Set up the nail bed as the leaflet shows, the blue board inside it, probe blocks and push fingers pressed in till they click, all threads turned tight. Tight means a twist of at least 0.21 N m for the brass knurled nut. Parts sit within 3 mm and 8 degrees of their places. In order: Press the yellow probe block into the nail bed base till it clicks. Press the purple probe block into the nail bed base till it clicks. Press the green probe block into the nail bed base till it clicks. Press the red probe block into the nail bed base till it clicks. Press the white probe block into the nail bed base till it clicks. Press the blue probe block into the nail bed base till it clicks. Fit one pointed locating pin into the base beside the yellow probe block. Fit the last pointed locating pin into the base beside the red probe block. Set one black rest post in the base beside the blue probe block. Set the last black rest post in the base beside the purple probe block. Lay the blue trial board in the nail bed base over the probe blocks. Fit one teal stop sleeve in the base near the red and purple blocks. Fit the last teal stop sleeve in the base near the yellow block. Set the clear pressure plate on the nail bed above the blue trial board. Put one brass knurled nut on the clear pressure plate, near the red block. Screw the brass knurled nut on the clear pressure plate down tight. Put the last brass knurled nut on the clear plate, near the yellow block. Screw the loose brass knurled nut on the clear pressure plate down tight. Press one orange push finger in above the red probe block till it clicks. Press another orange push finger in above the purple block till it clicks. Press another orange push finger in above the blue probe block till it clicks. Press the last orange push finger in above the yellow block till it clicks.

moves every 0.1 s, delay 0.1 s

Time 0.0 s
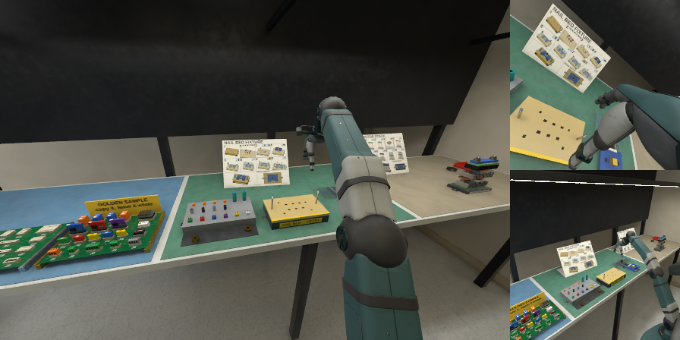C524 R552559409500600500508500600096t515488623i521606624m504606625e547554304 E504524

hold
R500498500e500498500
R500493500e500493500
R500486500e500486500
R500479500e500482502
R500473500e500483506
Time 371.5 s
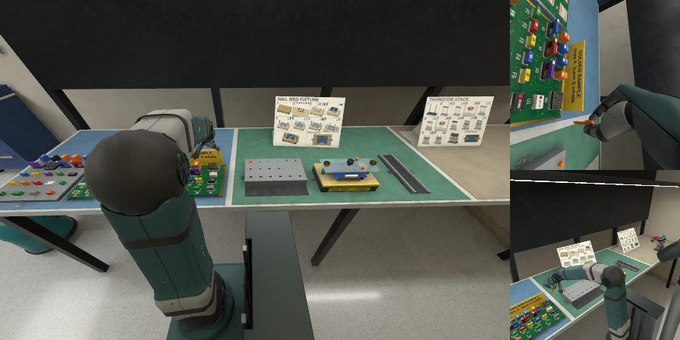C543 R455608408540585535434500575001t515536624i516559625m507545563e464531287 E408543

B469500500
B462500500
B455500500
B449500500
B443500500
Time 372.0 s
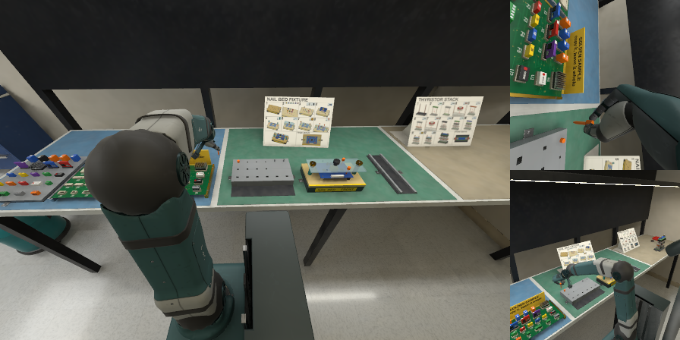C543 R455608408540585535434500575001t515536624i516559625m507545563e462531287 E408543

B438500500
B433500500
B430500500
B428500500
B426500500
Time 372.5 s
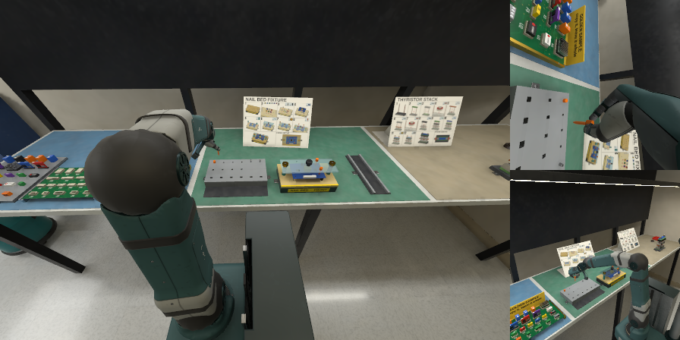C543 R454608408540585535434500575001t515536624i516559625m507545563e461531287 E408543

B424500499
B424500499
B425500500
B427500500
Rt502509497i501493498 B429500500
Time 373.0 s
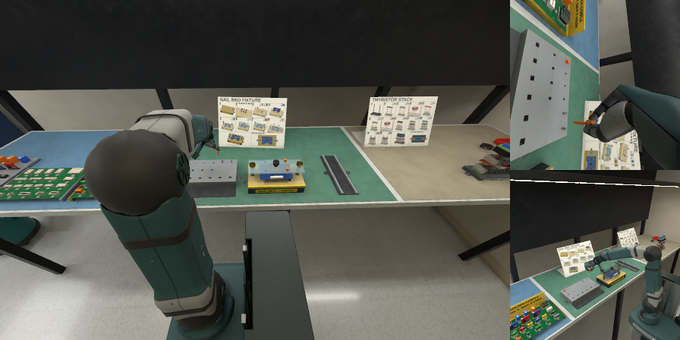C543 R454608408540585535433500575001t515536624i516559625m507545563e461531287 E408543

B432500500
B437500500
B442500500
B448500500
B454500500
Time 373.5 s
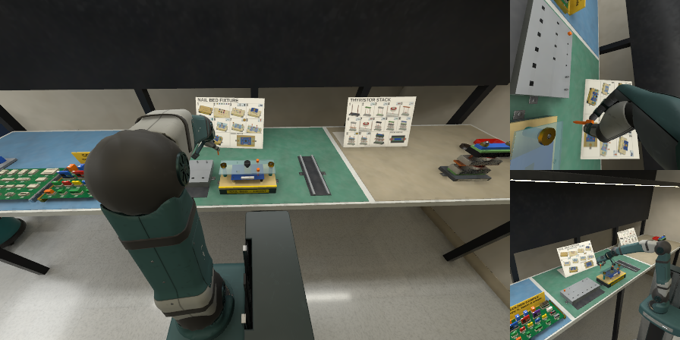C543 R454608408540585535433500575001t516537624i516560625m507545563e462531287 E408543

B461500500
B469500500
B476500500
B484500500
B492500500
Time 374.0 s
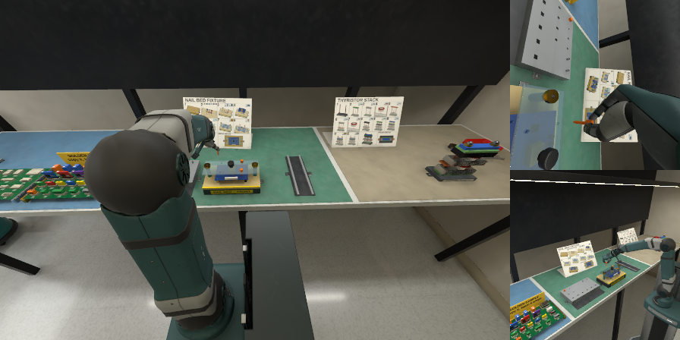C543 R454608408540585535433500575001t516537624i516560625m507545563e463531287 E408543

hold
hold
Rt500508498i501492498
hold
hold
